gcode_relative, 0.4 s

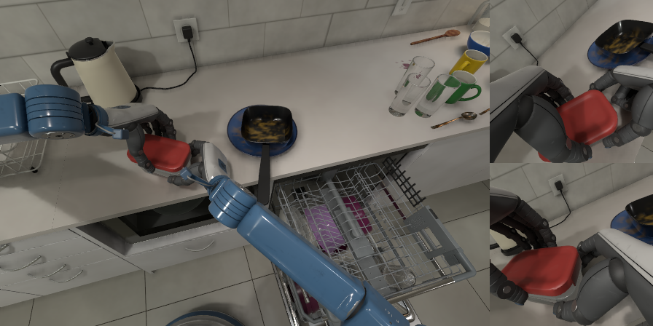R 560 320 930, -18 80 -57, 97 22 0, 70, tips 22 16 177, 34 108 178, 9 107 178, -14 60 80, -31 59 72. L 548 367 991, 4 -17 -99, -97 -22 0, 91, tips 22 -6 177, 30 -118 178, 6 -118 178, -17 -118 172, -40 -116 155. Camera 310 -47 1533, 49 28 -83, 50 -87 0

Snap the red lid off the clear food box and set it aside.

T1 G91 G1 X0.0 Y0.0 Z0.0 A0.0 B0.0 C0.0 S55.0
T1 M100 (thumb) -1.2 -3.4 2.0
T1 M100 (index) -0.6 0.9 1.0
T1 M100 (middle) -0.2 1.9 1.3
T2 G91 G1 X6.7 Y3.7 Z10.5 A0.0 B0.0 C0.0 S76.0
T2 M100 (thumb) -0.4 3.0 1.9
T2 M100 (index) 0.7 -2.0 0.2
T2 M100 (middle) 1.1 -0.7 0.9
